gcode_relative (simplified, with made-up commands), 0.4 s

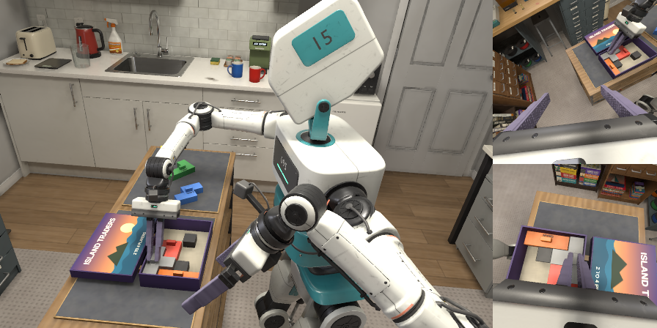R 508 -9 64, 12 41 -90, 96 -27 0, 11. L 386 313 301, 54 -24 -81, -55 -83 -13, 128. Base. Camera 441 796 854, -20 -83 -51, -98 20 5

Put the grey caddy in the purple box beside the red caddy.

T1 G91 G1 X0.3 Y0.2 Z-7.9 A0.0 B0.0 C0.0 S0.1
